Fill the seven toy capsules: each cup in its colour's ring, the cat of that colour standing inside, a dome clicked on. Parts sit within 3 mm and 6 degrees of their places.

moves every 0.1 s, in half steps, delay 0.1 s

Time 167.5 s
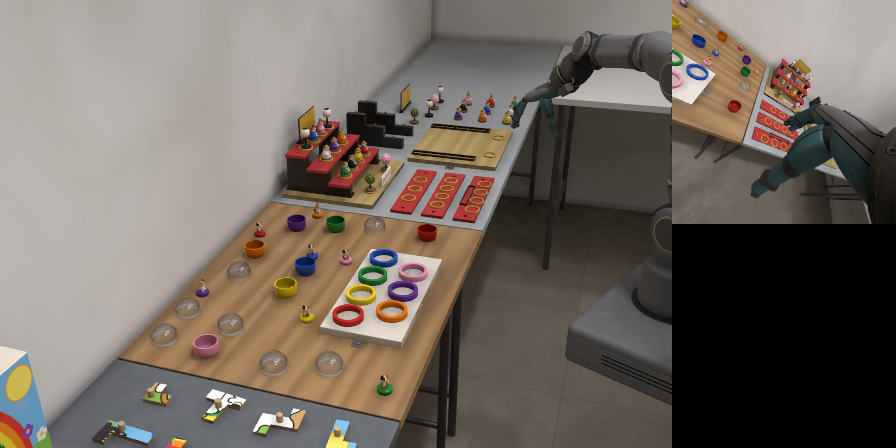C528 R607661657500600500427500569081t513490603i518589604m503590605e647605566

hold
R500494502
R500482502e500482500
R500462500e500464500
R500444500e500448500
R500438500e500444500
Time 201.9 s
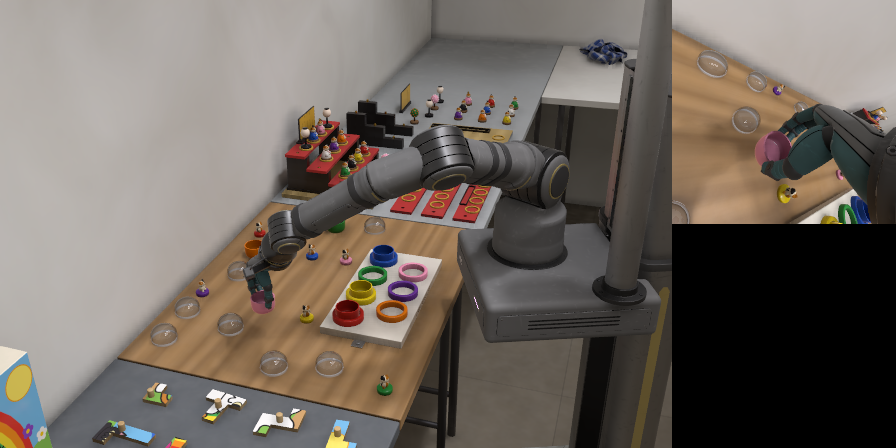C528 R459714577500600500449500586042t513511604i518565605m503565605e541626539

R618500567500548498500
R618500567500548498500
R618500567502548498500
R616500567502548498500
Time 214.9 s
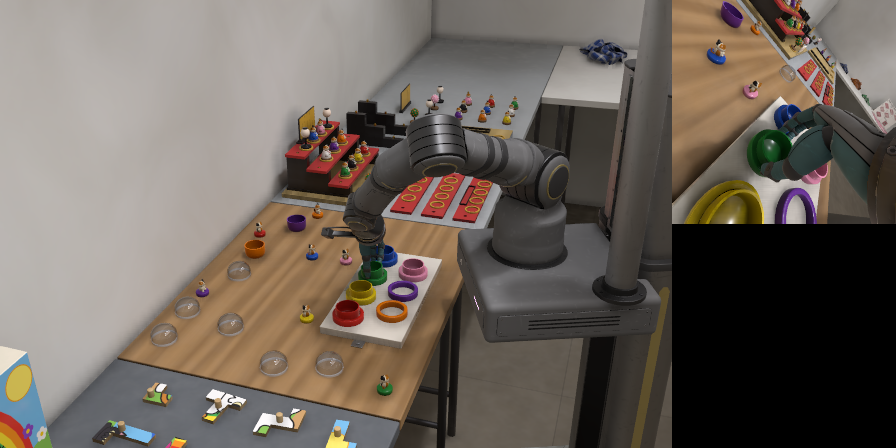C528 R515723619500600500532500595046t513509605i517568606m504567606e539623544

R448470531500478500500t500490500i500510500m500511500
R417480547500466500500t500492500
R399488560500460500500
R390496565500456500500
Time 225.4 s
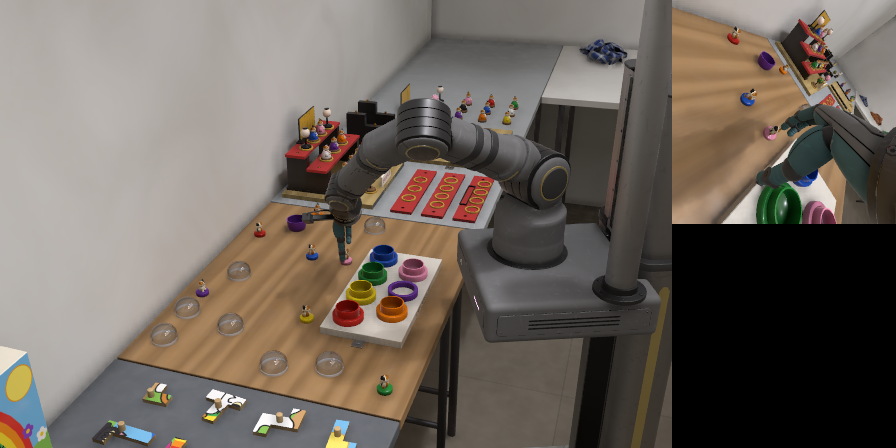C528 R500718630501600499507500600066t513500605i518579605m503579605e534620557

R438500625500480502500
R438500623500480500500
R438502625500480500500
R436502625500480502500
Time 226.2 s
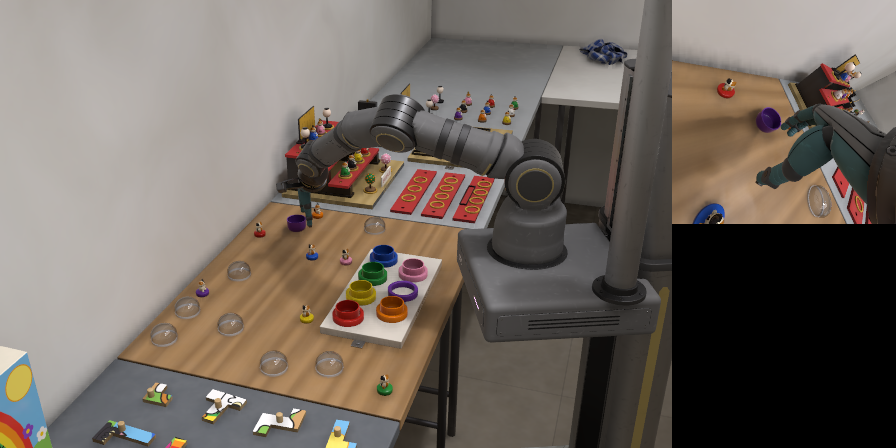C528 R478718675501600500483501599066t513500605i518579605m503579605e528633596

R464526567500488502500
R479522537
R488512516500496502500
hold
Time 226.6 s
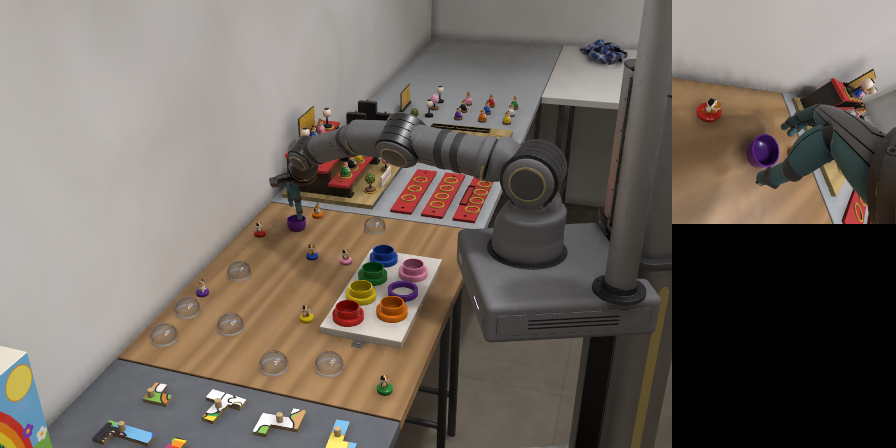C528 R472721688501600500476500597066t513500605i518579605m503579605e531648610

R498500498
hold
hold
hold
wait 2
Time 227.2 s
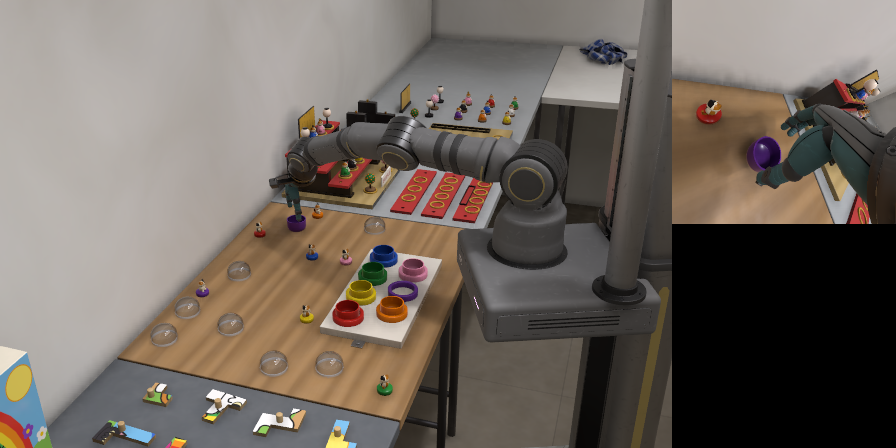C528 R471722689501600500475500597066t513500605i518579605m503579605e532649611

hold
R500516500t500503500i500498500m500497500
R500534500t500508500i500492500m500491500
R502542500t500512500i500488500m500488500
R500536498t500512500i500488500m500489500
Rt500503500i500499500m500499500
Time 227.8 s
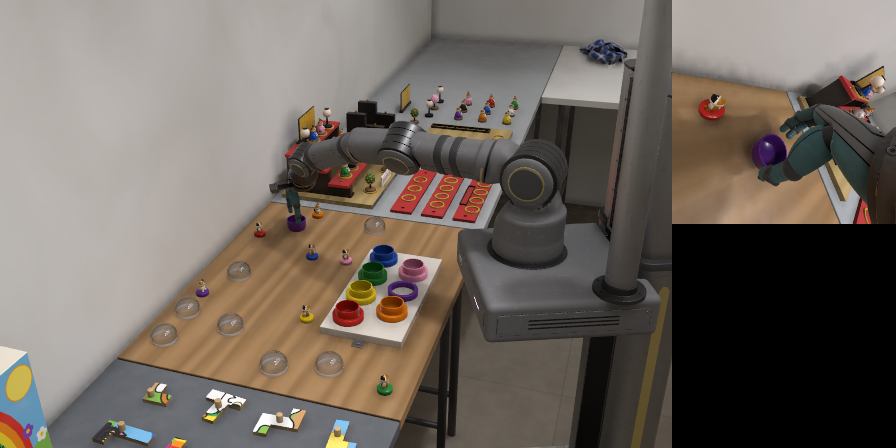C528 R471726689501600500475500597052t513507605i518572605m503571605e532652612

R500508500500500502500t500507500i499497500m500498500
Rt501512498i499494499m500497499
Rt501513498i500492499
Rt501513498i500490499m500493499
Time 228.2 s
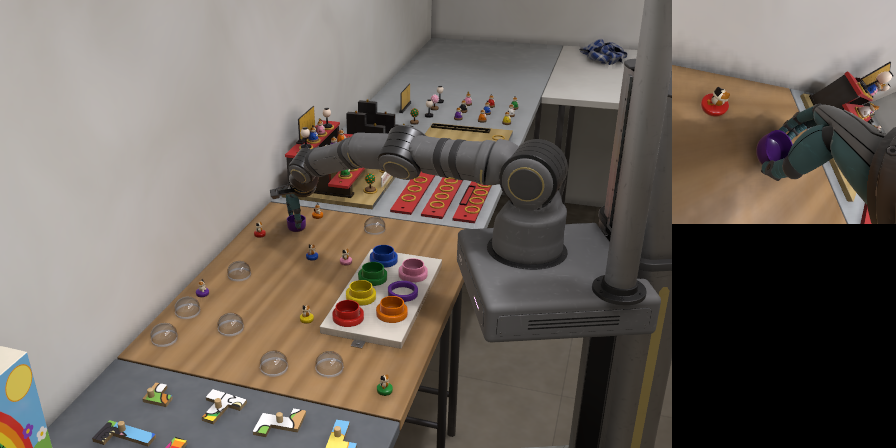C528 R471729689500600500475500597043t513512605i518568605m503568605e532654612

Rt500513498
hold
Rm501494499
hold
hold
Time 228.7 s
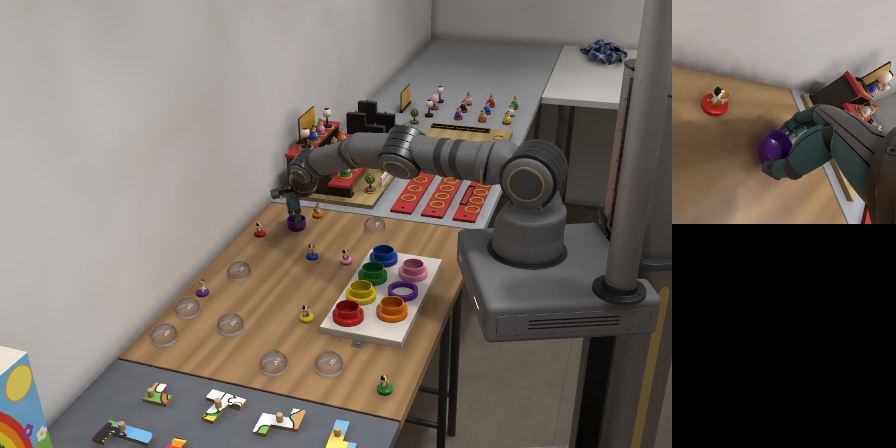C528 R471729689500600500475500597042t513512604i518566605m503567605e532654612

R500478498500504500500
R503454496500510500500
R514426480500518500500
R529418458500526498500
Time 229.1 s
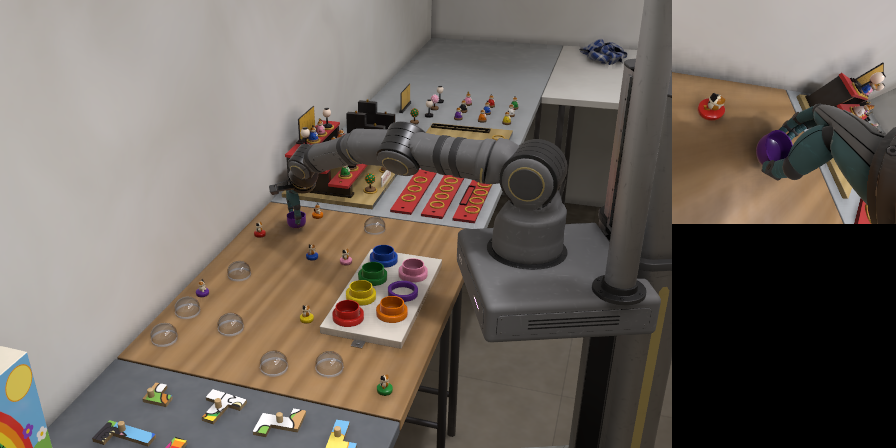C528 R471725688500600500478500598042t513512604i518566605m503567605e532652611

R547434429500534498500
R566460403500540498500
R578484389500542500500
R581494382500542500500
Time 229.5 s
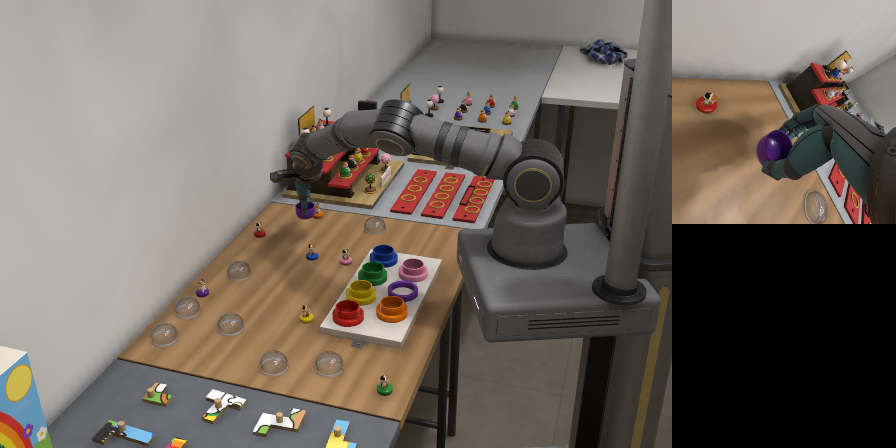C528 R477715679500600500494500600042t513512604i518566605m503567605e528636598

R583498382500542498500
R581498382500542498500
R581500382500542498500
R581500382500542498500
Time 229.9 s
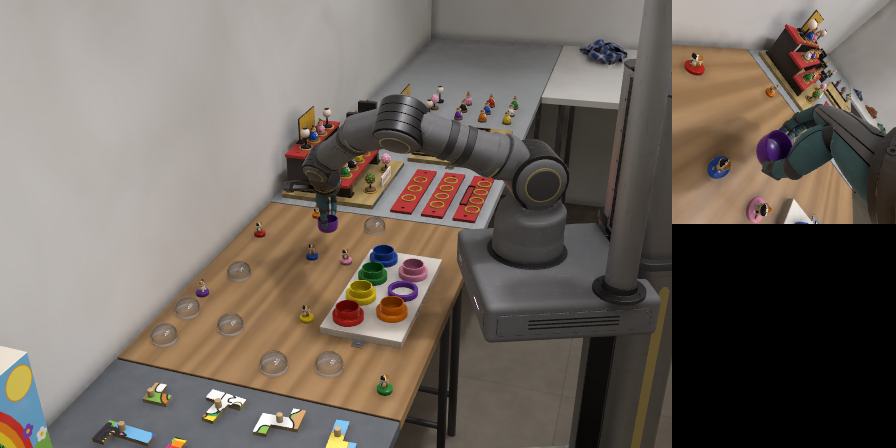C528 R493714657499600500521500598042t513512604i518566605m503567605e527626578

R581500382500542498500
R581500382500544498500
R582500384500544498500
R582500384500542498500
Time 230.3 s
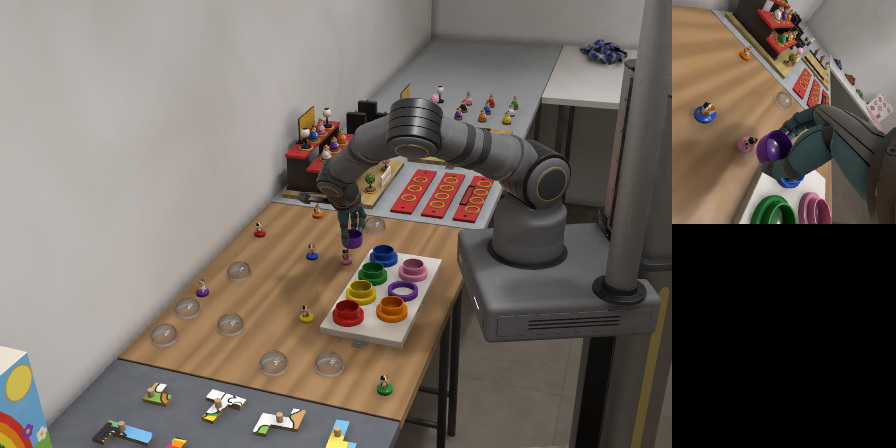C528 R506714637499600500544500590042t513512604i518566605m503567605e532622561

R582500384500542498500
R582500384500542498500
R578502387498540498500
R571508396498538498500
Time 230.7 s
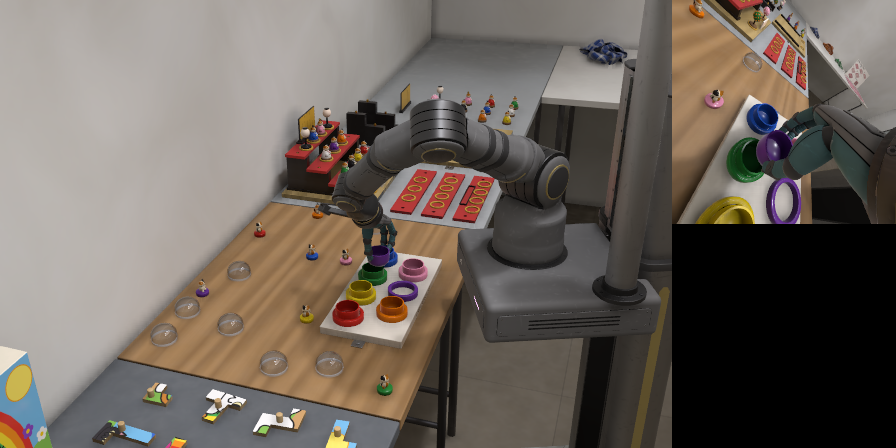C528 R520714618499600501564500576042t513512604i518566605m503567605e540618548

R556520418498532498500
R541532442500526498500
R522528469500516498500
hold
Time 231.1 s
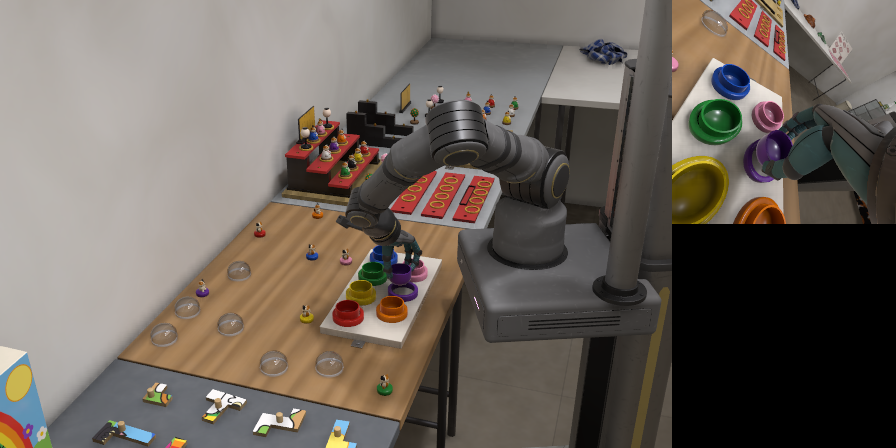C528 R530718604500600500577500564042t513512604i518566605m503567605e546617541

hold
hold
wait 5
R498514502491502493500
R499524504482502488500
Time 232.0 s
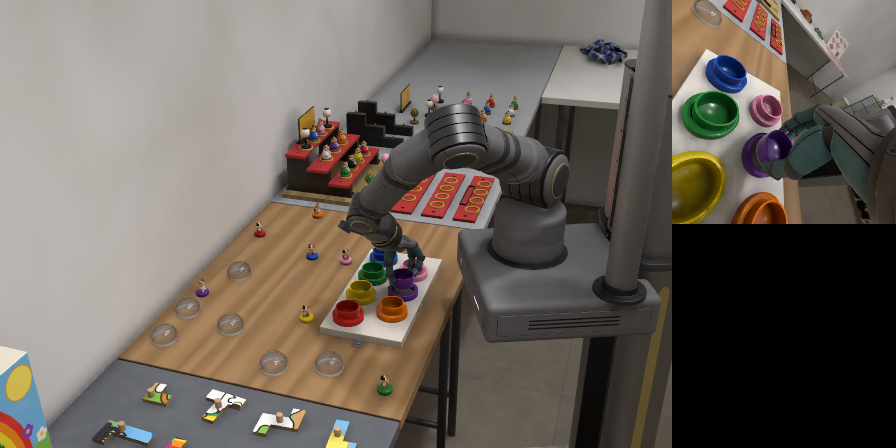C528 R530719603500600500578500562042t513512604i518566605m503567605e546618540

R497524508482500488500t502514498
R497514508493500495500
R501506504507500505500
R502508498516500512500
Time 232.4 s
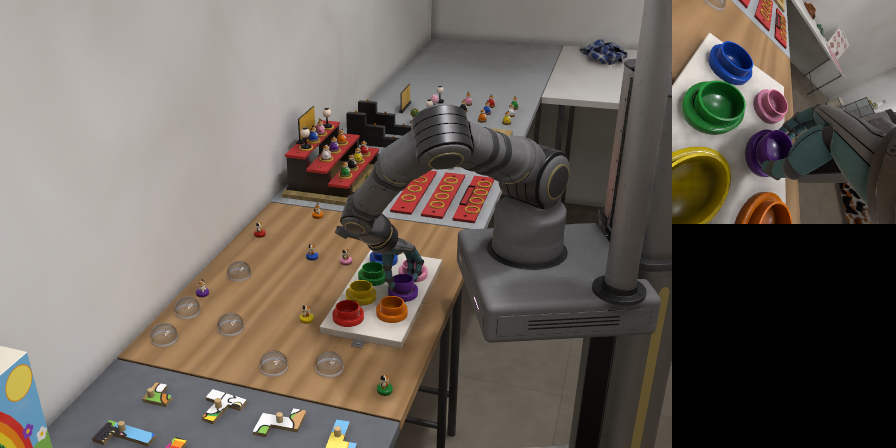C528 R530722604506599492579500562042t513512604i518566605m503566605e541620544

R503510496516500512500
R503510496
hold
hold
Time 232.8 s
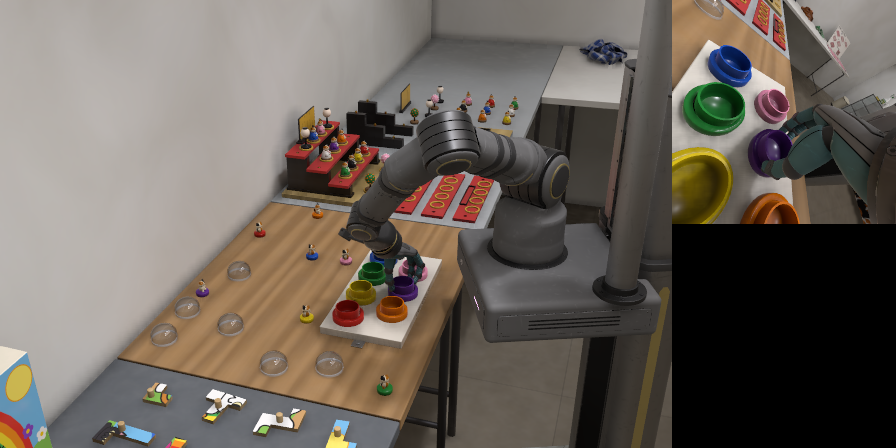C528 R530724603501600499579500562042t514512604i518566605m503566605e543621540

hold
Rt500511499i499493499m500496499
R498498502t500504500i500498500m500499500
Rt500499500i500501500m500501500
R498494502t500499500i500502500
R500484500t500498500i500502500m500502500
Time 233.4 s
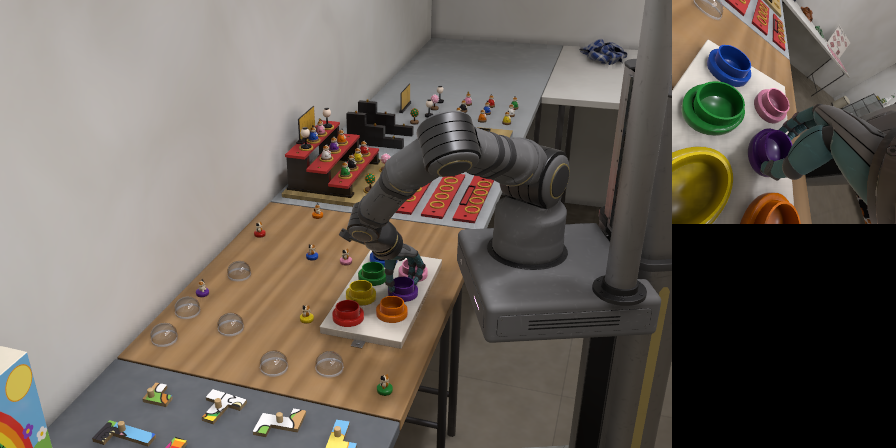C528 R531724603500600500579500562044t514511605i518567606m503567605e543621540

R500470500t500498500i500502500m500503500
R500452500t500495500i500505500m500506500
R500438502t500493500i500507500m500507500
R500436502t499494500
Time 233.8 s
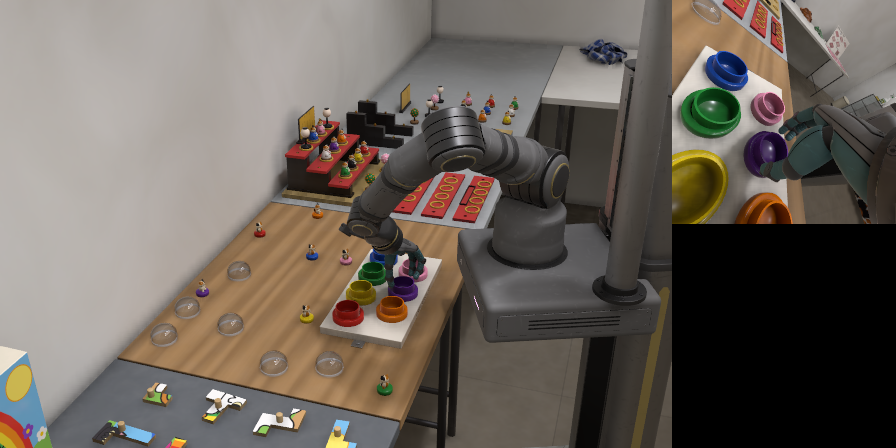C528 R531720603500600500579500562049t514508605i518570606m503571605e546618540

R500446502
R500466500
hold
hold
